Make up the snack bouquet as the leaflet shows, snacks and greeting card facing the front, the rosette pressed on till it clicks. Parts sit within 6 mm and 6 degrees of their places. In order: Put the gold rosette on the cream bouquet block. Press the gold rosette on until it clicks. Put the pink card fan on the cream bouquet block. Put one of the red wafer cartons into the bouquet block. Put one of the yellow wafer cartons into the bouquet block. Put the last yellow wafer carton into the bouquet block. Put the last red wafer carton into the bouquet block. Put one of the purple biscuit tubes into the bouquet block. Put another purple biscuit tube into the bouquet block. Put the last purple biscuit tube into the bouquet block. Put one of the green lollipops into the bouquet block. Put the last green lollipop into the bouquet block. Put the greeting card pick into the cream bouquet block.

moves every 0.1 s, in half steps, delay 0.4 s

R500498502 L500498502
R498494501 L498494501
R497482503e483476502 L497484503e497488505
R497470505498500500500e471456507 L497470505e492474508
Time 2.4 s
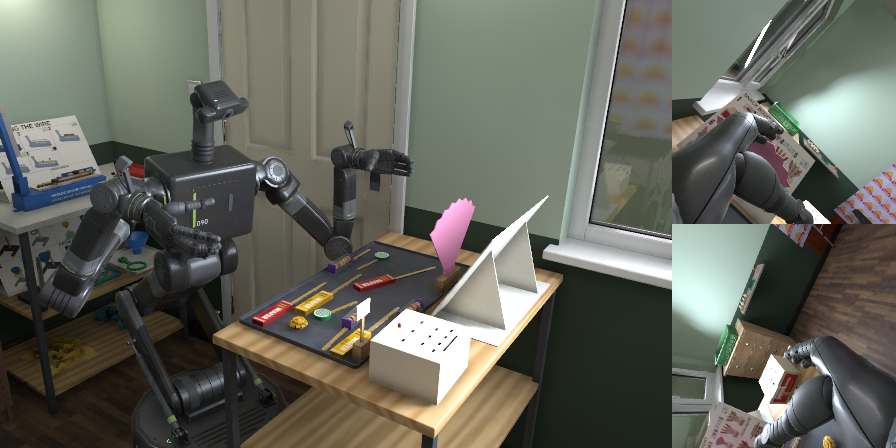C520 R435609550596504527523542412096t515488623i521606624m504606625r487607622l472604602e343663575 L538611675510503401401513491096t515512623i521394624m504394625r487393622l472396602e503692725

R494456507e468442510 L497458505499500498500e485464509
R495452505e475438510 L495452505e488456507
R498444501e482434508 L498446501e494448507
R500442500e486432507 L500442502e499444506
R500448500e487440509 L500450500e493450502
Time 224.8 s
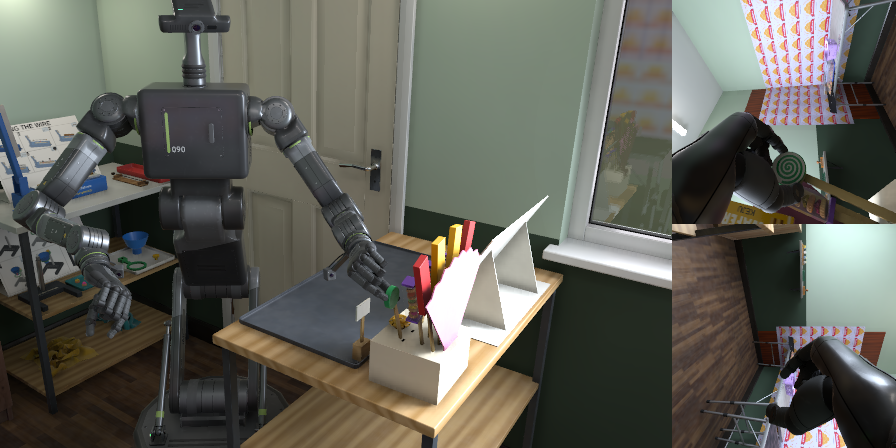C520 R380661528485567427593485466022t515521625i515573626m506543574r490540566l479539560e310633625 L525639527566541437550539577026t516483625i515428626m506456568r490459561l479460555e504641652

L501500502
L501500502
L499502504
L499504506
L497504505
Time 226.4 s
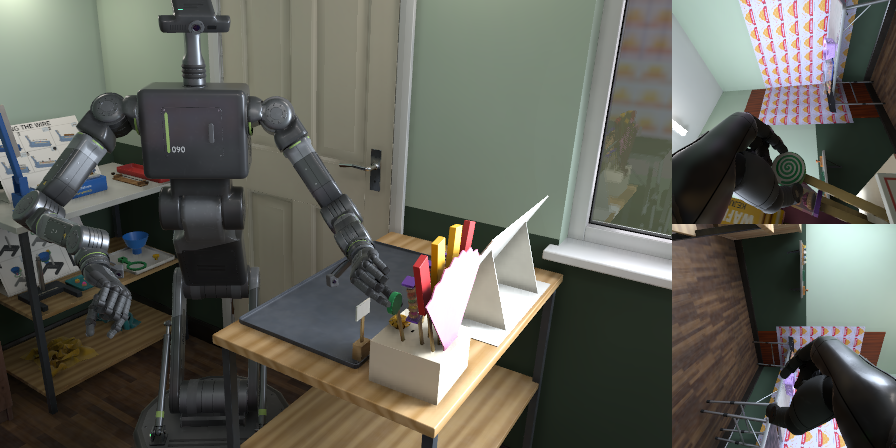C520 R380661528485567427593485466022t515521625i515573626m506543574r490540566l479539560e310633625 L527643528566541437550539577026t515483624i515428626m506456568r490459561l479460555e504642654

hold
L498500501
L499504504
L502514509
L505522512
L505528514
L505526512
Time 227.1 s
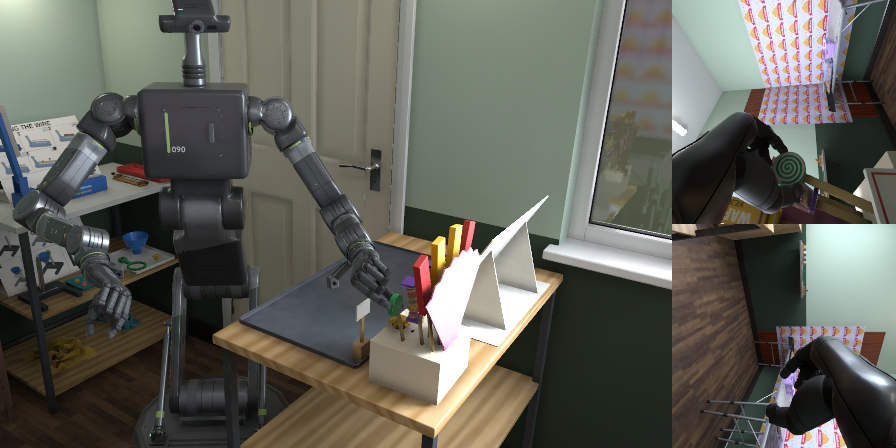C520 R380661528485567427593485466022t515521625i515573626m506543574r490540566l479539560e310633625 L527644528566541437550539578026t515483624i515428626m506456568r490459561l479460555e503642654

L504520509
L502512507
L500506506t500497500i500504500
L499500504t501500500i500501500
Lt500501500i500499500
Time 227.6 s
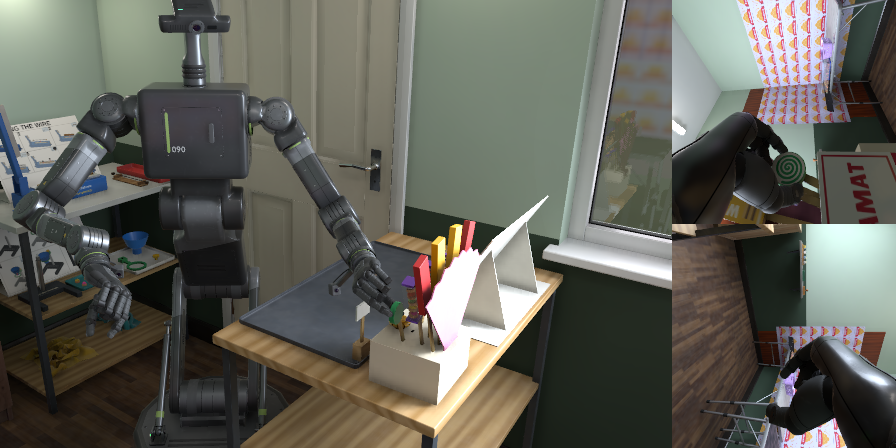C520 R380661528485567427593485466022t515521625i515573626m506543574r490540566l479539560e310633625 L528650530566541437550539578026t515483624i515428626m506456568r490459561l479460555e502644657

Lt500502500i500499500
Lt499503500i500498500
Lt500503500i501497500
Lt500506500i501491499m500500502r500500502l500500502
Lt500504500i500493499m500500504l500501502
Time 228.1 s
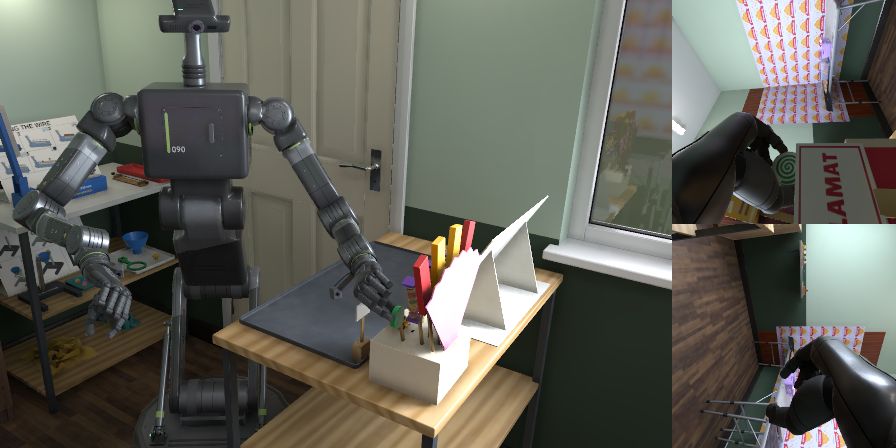C520 R380661528485567427593485466022t515521625i515573626m506543574r490540566l479539560e310633625 L529652531566540437550539578028t516484625i515427626m506456568r490459561l479460555e502645657

Lt500501500m500500505l500502503
Lr500500502l500501503
Lm500500502l500500502
Lt500499500r500500502
Lr500500502l500500501
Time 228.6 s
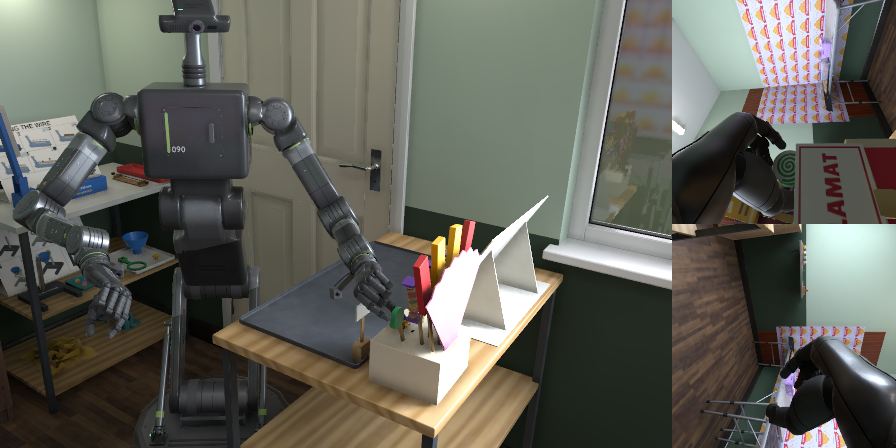C520 R380661528485567427593485466022t515521625i515573626m506543574r490540566l479539560e310633625 L529652531566541437550539578037t515490625i515418625m506457571r490459562l479460557e502645657

hold
Lr500501501
hold
L492492506
L486488515
L475484527502500500500
L464480536504500501500t500503500i500497500
L456476544510502501500t500506500i500494500
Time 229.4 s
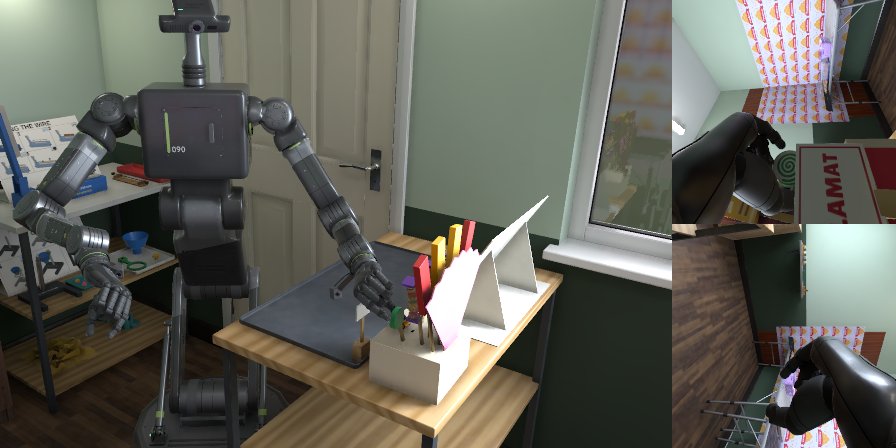C520 R380661528485567427593485466022t515521625i515573626m506543574r490540566l479539560e310633625 L529652531566541437550539578036t515489625i515418625m506457574r490460566l478461560e502645657

L452476552516504500500
L451482555525504498500
L450490559531504500500e532482527
L451500562535506501500
L457510563535506501500
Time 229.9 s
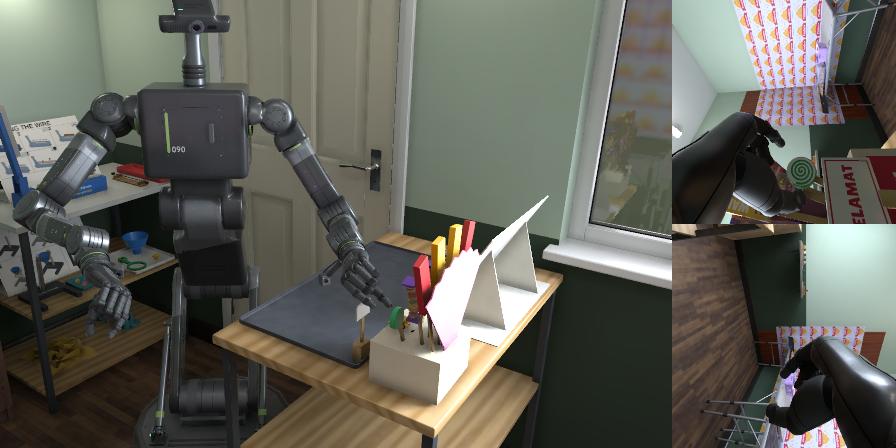C520 R380661528485567427593485466022t515521625i515573626m506543574r490540566l479539560e310633625 L521648539566544439550535579042t515492625i515414625m506457574r490460566l478461560e502646663

L466518559533506500500
L476524552529504501500
L489524536522502502500
L494520523516502500500
L499510512
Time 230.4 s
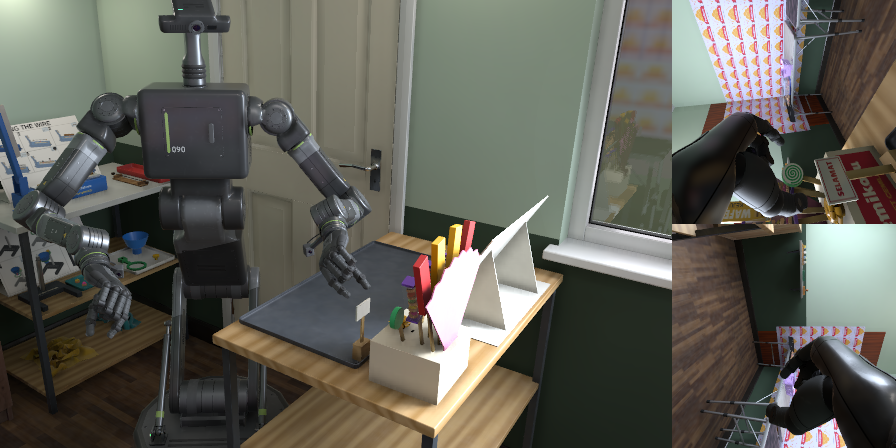C520 R380661528485567427593485466022t515521625i515573626m506543574r490540566l479539560e310633625 L509649555563559450554512583045t515494625i515412625m506457574r490460566l478461560e510641671

hold
hold
hold
hold
hold
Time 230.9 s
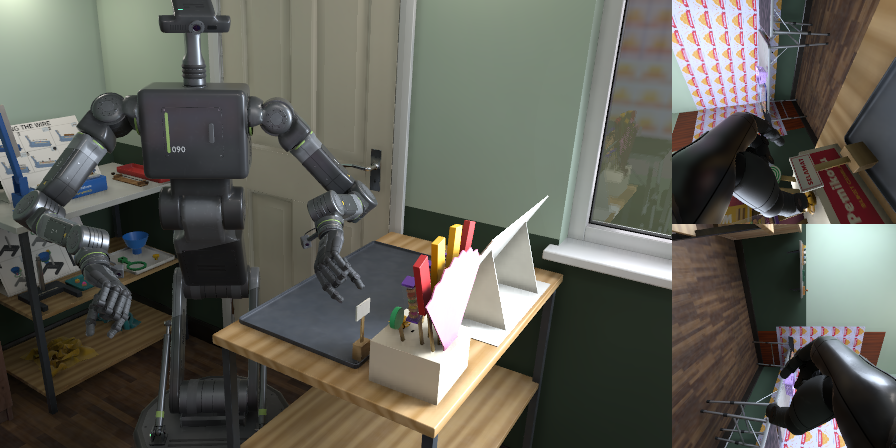C520 R380661528485567427593485466022t515521625i515573626m506543574r490540566l479539560e310633625 L507654562562566457556500583045t515494625i515412625m506457574r490460566l478461560e515638673

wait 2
L502504499
L510510494
L517518490498498500500
L522522485
L522526485
L520522487
L515514491
L507506496
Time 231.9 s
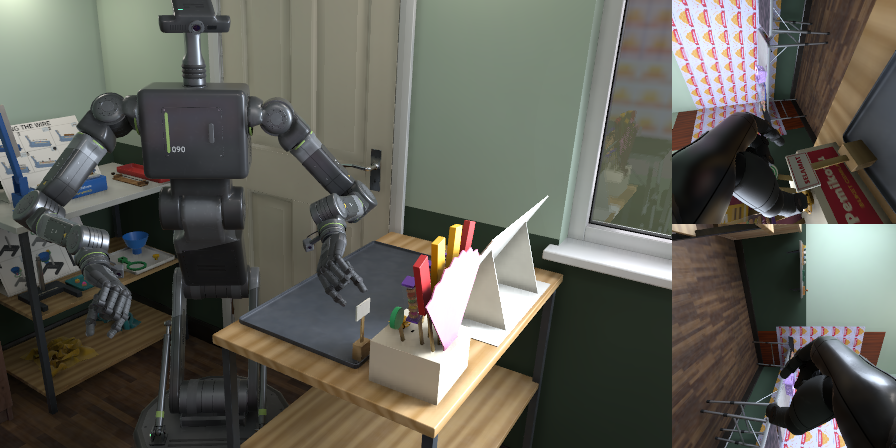C520 R380661528485567427593485466022t515521625i515573626m506543574r490540566l479539560e310633625 L509656561563565457556501583045t515494625i515412625m506457574r490460566l478461560e514638673

hold
hold
L498498501t500498500i500503500
Lt500496500i500505500
Li500505500
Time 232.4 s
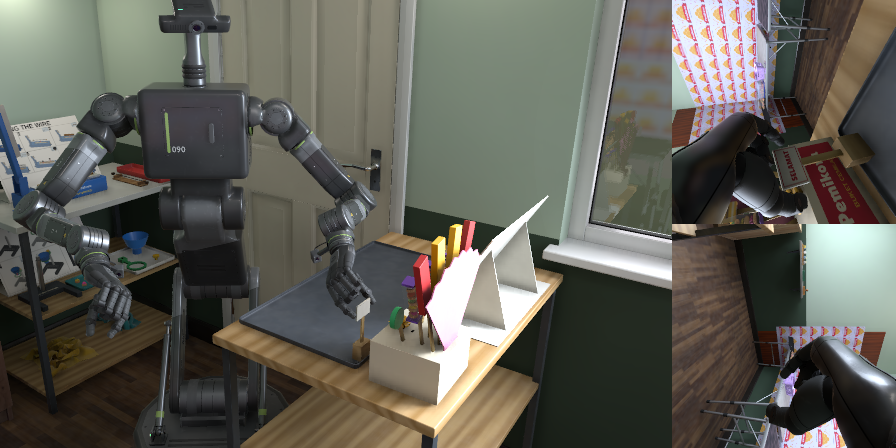C520 R380661528485567427593485466022t515521625i515573626m506543574r490540566l479539560e310633625 L514661557563565458555501583045t515494625i515412625m506457574r490460566l478461560e514638672

Lt500496500i500505500
Li500505500
Lt500497500i500505500
Lt500497500i500505500
Lt500497500i500501500
Lt499500500i500501500
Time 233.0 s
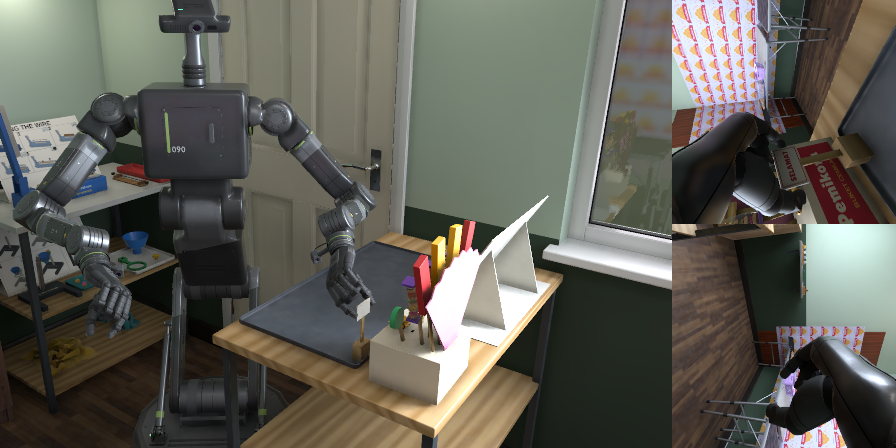C520 R380661528485567427593485466022t515521625i515573626m506543574r490540566l479539560e310633625 L514661557563565457555501583038t515490625i515419625m506457574r490460566l478461560e514638672

Lt500496500i501506500m500500499r500500499l501500499
Lt501495499i501507499m500500497r500500497l501500497
Lt501493499i501508499
Lm500500497r500500497l501500497
Lt500493500m500500497r500500497l500500497
Lm500500497r500500497
Lm500500497l500499498
L500494502m500500497r500499498
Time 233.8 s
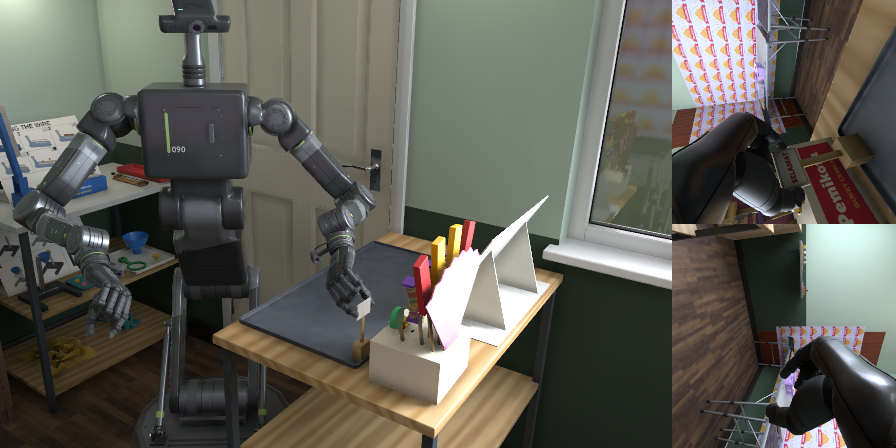C520 R380661528485567427593485466022t515521625i515573626m506543574r490540566l479539560e310633625 L514661557563565457555501583033t516488624i515423625m506457571r490460563l479461557e514638672

L500490502
L500478502
L500464502m500499499r499499499l500499499
L498456501
L498452501
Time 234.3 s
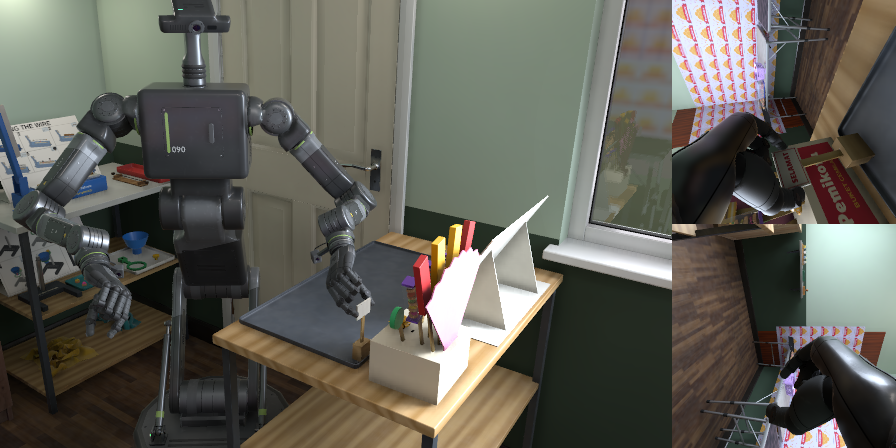C520 R380661528485567427593485466022t515521625i515573626m506543574r490540566l479539560e310633625 L514661557563565458555501583033t516487625i515422625m506456566r491460559l479460554e514638672

L500456502
L500466502
L500480502
L498490501
hold
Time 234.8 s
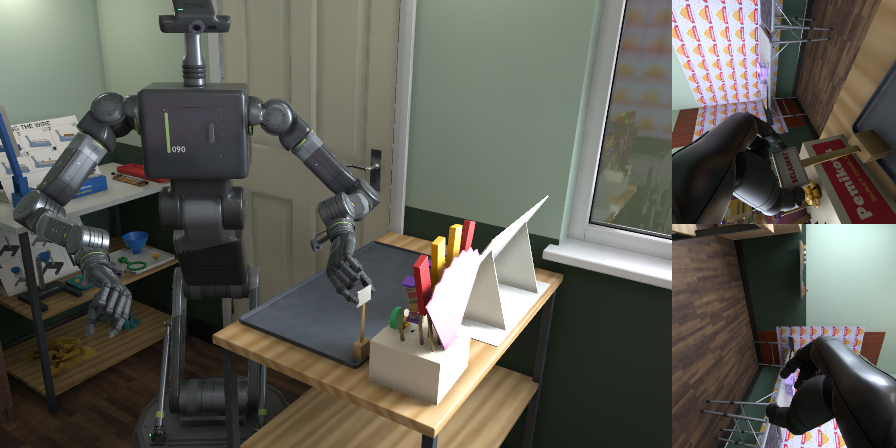C520 R380661528485567427593485466022t515521625i515573626m506543574r490540566l479539560e310633625 L514652558563565457555501583033t515487625i515423625m506456565r490459558l478459553e517636671

hold
hold
L502486499
L510468494
L520442485
L532426479500498502500e519470466
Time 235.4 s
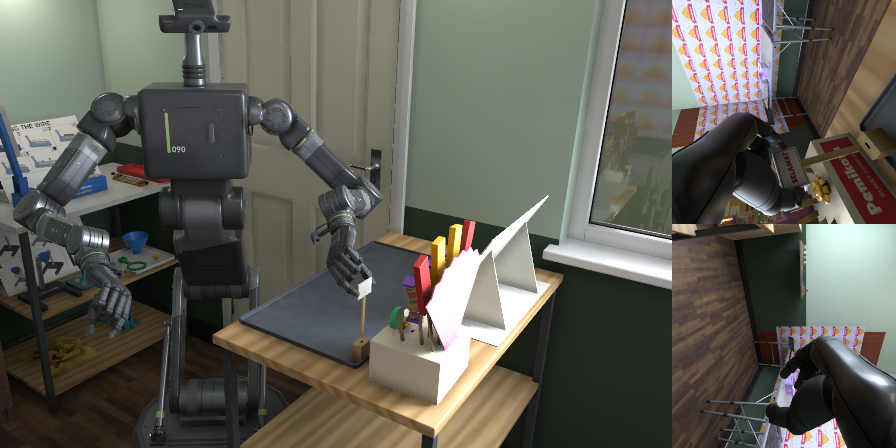C520 R380661528485567427593485466022t515521625i515573626m506543574r490540566l479539560e310633625 L514649557563565458555501583033t515487625i515423625m506456565r490459558l478459553e518634670

L546416473e522462462
L557420471e522458462
L572440469500498498500
L578468470501498496500
L570498477500498494500
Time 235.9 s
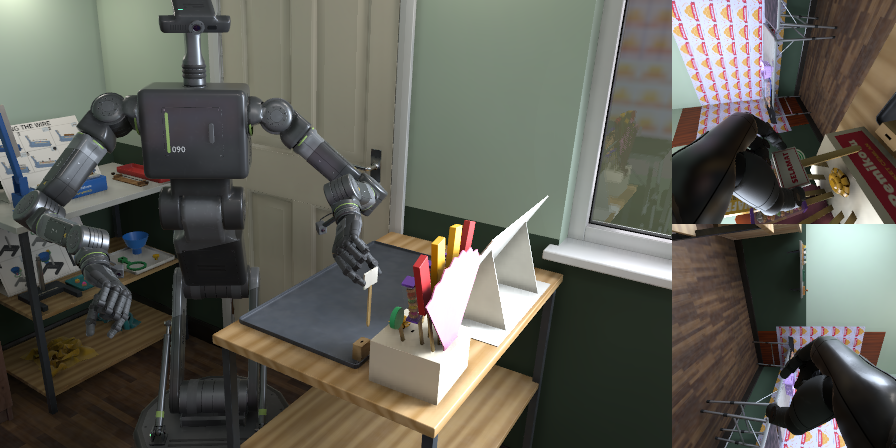C520 R380661528485567427593485466022t515521625i515573626m506543574r490540566l479539560e310633625 L518639555563565458555501584033t515487625i515423625m506456565r490459558l478459553e521629665

L553518485
L529532493
L511532499
L500526502
L498516501
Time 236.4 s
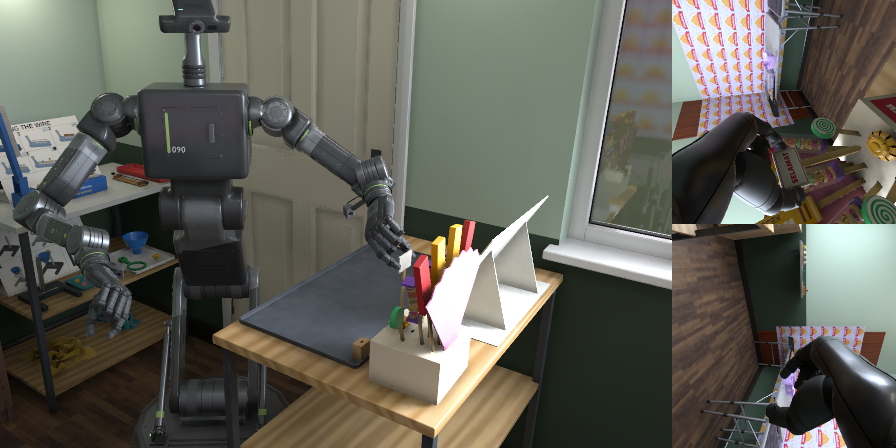C520 R380661528485567427593485466022t515521625i515573626m506543574r490540566l479539560e310633625 L536628547564565459554500584033t515487625i515423625m506456565r490459558l478459553e525621658

L498506501
L498500501500500498500
hold
hold
hold
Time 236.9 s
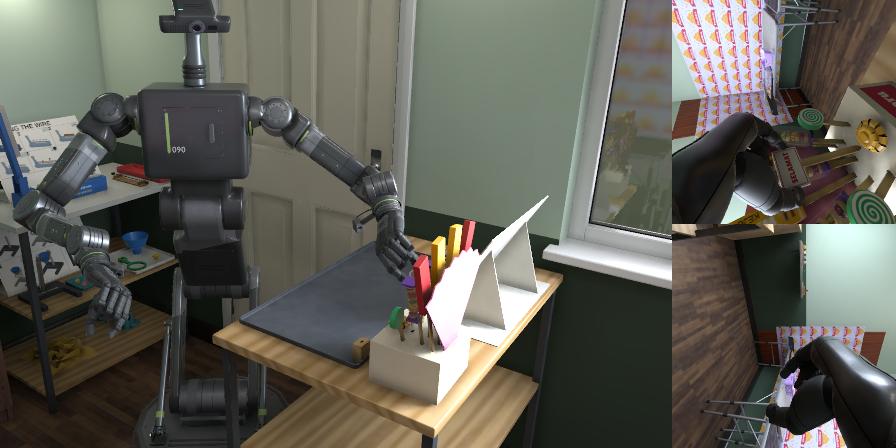C520 R380661528485567427593485466022t515521625i515573626m506543574r490540566l479539560e310633625 L540635545565564459554500584033t515487625i515423625m506456565r490459558l478459553e525623659

hold
hold
L497494503
hold
hold
L497496503
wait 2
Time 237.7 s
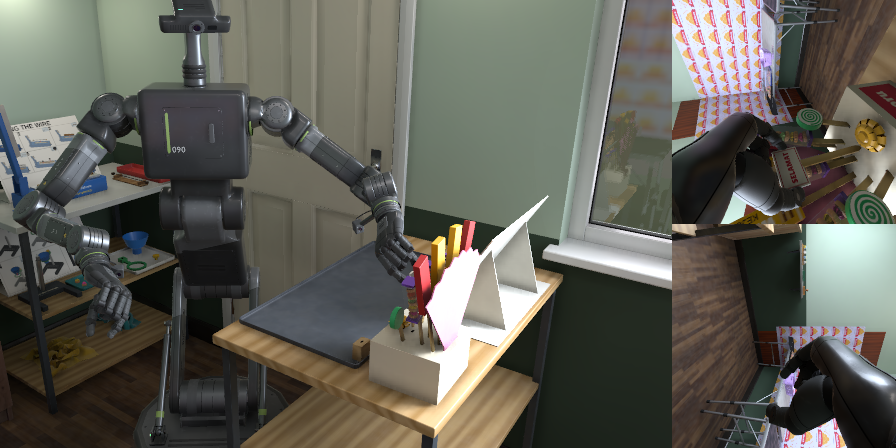C520 R380661528485567427593485466022t515521625i515573626m506543574r490540566l479539560e310633625 L540636545565564459554499584033t515487625i515423625m506456565r490459558l478459553e524623659

L498502501
L498506500501500502500
L498506500503500503500
L498504500t501493499i500507499r500499500
L498504500
L500504500
L500502500
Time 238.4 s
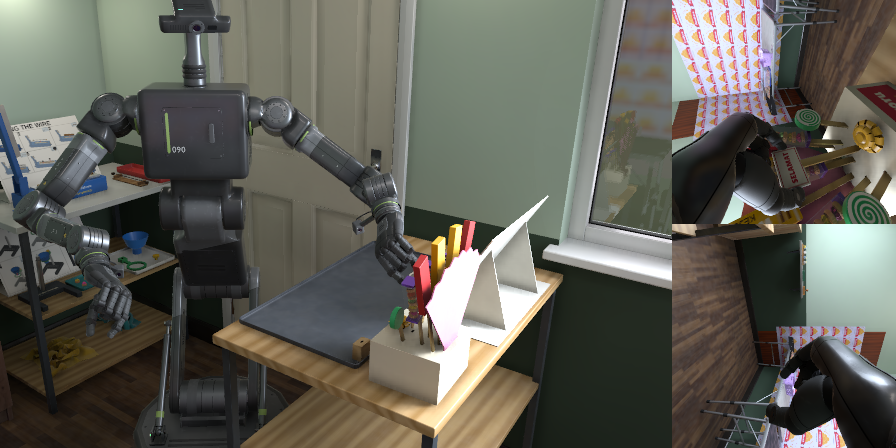C520 R380661528485567427593485466022t515521625i515573626m506543574r490540566l479539560e310633625 L540637545565565460554499584033t515487625i515423625m506456565r490459558l478459553e524623659

L500502500
L500502500
hold
L497502503
L495504505
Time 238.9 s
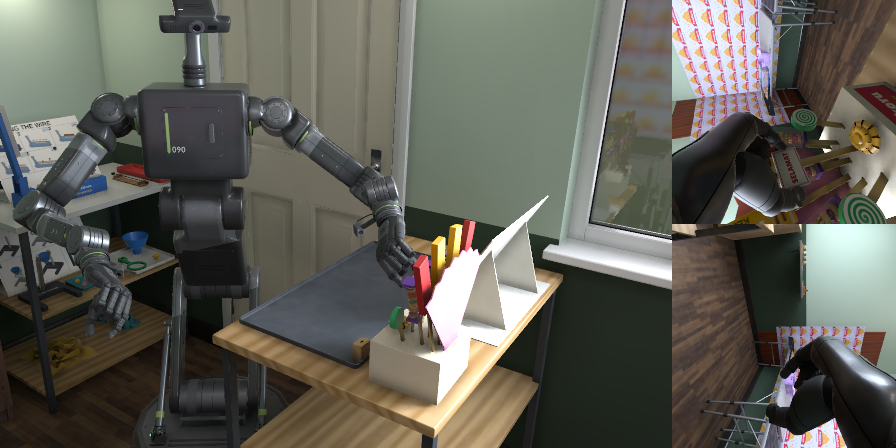C520 R380661528485567427593485466022t515521625i515573626m506543574r490540566l479539560e310633625 L540639545565565460554499584033t516488624i515423625m506456565r490458558l478459553e524623658

hold
hold
L498498501
hold
hold
